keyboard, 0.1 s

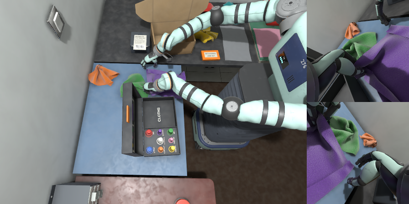R -7 839 583, 0 100 0, -98 0 -18, 45, tips 13 10 104, 18 68 105, 3 68 105. L -7 841 414, 0 100 0, 99 0 -17, 0, tips 13 -34 105, 18 -41 105, 5 -38 105. Base. Camera 870, 2 92 39, 100 -2 0

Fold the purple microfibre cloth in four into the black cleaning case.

R> r2
